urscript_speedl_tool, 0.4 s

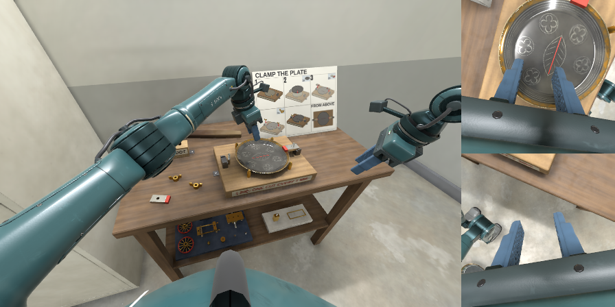R 347 324 329, -24 94 23, 65 -1 76, 40. L 82 344 504, 32 94 12, 36 0 -93, 38. Base. Head 0 41. Camera 481, 0 66 76, 100 0 0

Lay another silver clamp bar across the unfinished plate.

speedl(in_tool([0.000, 0.000, 0.000, 0.00, 0.00, 0.00]), a=5) # right
rq_move(163) # right
speedl(in_tool([-0.136, 0.023, -0.026, -0.05, 0.00, 0.15]), a=5) # left
rq_move(157) # left
set_base([0.000, 0.001, 0.001])
set_head([0.00, 0.00])
